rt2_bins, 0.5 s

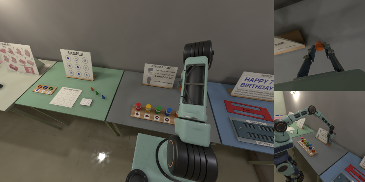R 622 -150 59, 1 0 -100, 1 -100 0, 34. Base. Camera -8 149 772, 57 11 -81, 19 -98 0

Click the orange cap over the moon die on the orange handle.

0 41 139 160 128 128 128 253 128 128 128
